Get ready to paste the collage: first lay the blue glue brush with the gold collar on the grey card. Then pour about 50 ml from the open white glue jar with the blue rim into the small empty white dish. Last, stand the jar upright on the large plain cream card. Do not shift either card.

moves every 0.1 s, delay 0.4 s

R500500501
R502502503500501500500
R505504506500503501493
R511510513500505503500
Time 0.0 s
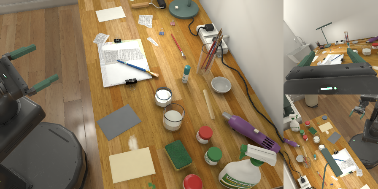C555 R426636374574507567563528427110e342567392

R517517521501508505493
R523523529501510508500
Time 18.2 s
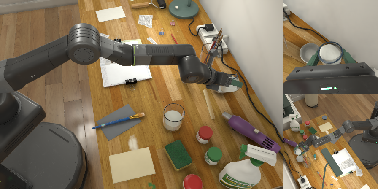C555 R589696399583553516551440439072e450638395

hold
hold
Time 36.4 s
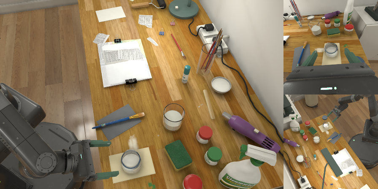C555 R474691320581553526530500405092e390582345

hold
hold
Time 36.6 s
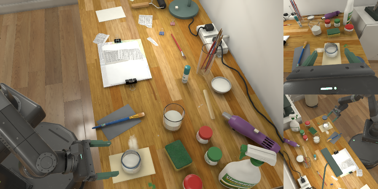C555 R474691320581553526530500405092e390582345

hold
hold
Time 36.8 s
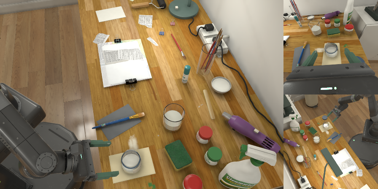C555 R474691320581553526530500405092e390582345

hold
hold
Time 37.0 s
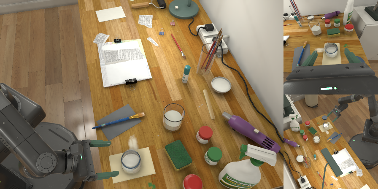C555 R474691320581553526530500405092e390582345

hold
hold
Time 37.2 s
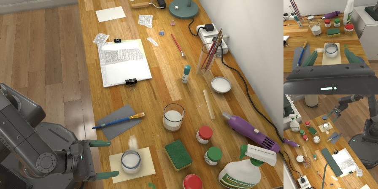C555 R474691320581553526530500405092e390582345

done
